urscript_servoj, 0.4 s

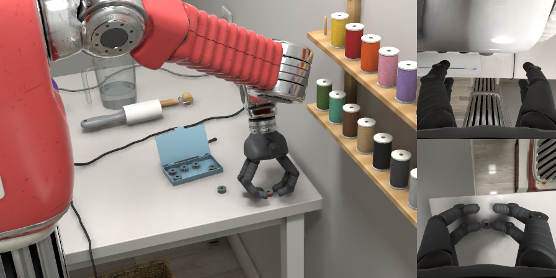R joints 25 57 -47 60 70 -79 -93, 336 -575 9, -31 2 -95, 4 100 0, 20, tips 18 -18 131, 18 18 131, -18 18 131, -18 -18 130. L joints 68 14 -77 91 -113 97 -17, 471 -6 245, 0 0 -100, 0 -100 0, 126, tips 18 74 147, 18 -74 147, -18 -74 147, -18 74 147. Torso joints 558. Camera -876 -155 878, 85 -20 -49, -27 -96 -6
servoj([0.4417, 0.9902, -0.8160, 1.0444, 1.2149, -1.3772, -1.6162]) # right
rq_move(214) # right
set_thumb([0.018, -0.018, 0.131]) # right
set_index([0.018, 0.018, 0.131]) # right
set_middle([-0.018, 0.018, 0.131]) # right
set_ring([-0.018, -0.018, 0.130]) # right
servoj([1.1795, 0.2385, -1.3442, 1.5838, -1.9647, 1.6918, -0.2949]) # left
rq_move(0) # left
set_thumb([0.018, 0.074, 0.147]) # left
set_index([0.018, -0.074, 0.147]) # left
set_middle([-0.018, -0.074, 0.147]) # left
set_ring([-0.018, 0.074, 0.147]) # left
set_torso([0.558])

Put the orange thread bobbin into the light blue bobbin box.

servoj([0.4409, 0.9921, -0.8157, 1.0460, 1.2158, -1.3786, -1.6165]) # right
rq_move(239) # right
set_thumb([0.018, -0.013, 0.131]) # right
set_index([0.018, 0.010, 0.131]) # right
set_middle([-0.018, 0.015, 0.130]) # right
set_ring([-0.018, -0.015, 0.131]) # right
servoj([1.1795, 0.2381, -1.3443, 1.5827, -1.9648, 1.6916, -0.2955]) # left
